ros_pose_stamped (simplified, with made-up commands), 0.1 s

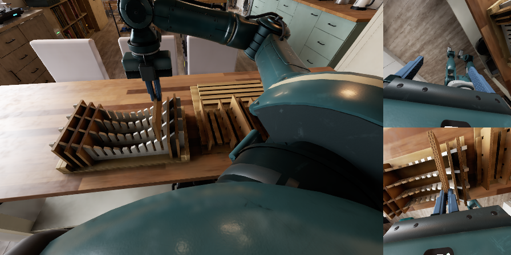R 413 -242 192, 0 0 -100, -64 -77 0, 7. L 318 243 295, 0 0 -100, 0 -100 0, 110. Base. Head -46 49. Camera 84 -56 466, 46 -47 -75, -72 -70 0
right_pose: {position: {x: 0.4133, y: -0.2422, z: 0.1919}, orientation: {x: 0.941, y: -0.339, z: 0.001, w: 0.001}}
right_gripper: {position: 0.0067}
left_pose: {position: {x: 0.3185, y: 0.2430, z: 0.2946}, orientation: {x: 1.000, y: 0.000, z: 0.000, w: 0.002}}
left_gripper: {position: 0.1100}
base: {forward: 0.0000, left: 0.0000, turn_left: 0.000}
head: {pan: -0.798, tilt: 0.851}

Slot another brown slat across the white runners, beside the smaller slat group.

right_pose: {position: {x: 0.4134, y: -0.2424, z: 0.1889}, orientation: {x: 0.942, y: -0.337, z: -0.001, w: 0.000}}
right_gripper: {position: 0.0000}
left_pose: {position: {x: 0.3182, y: 0.2430, z: 0.2946}, orientation: {x: 1.000, y: 0.000, z: 0.000, w: 0.002}}
